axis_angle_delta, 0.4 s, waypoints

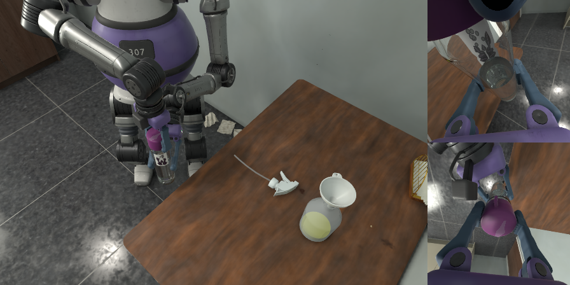R 554 94 262, 0 0 -100, 74 68 0, 54. L 562 92 149, 89 -15 -44, -17 -99 -1, 50. Camera 1074 215 908, -61 3 -79, 5 100 0

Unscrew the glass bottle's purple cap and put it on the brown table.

right position: 0.1 0.0 0.0; rotation: 0.00 -0.01 1.00 50.1; gripper: 4.4
left position: -0.1 0.0 0.0; rotation: -0.05 -0.01 -1.00 5.5; gripper: 4.1
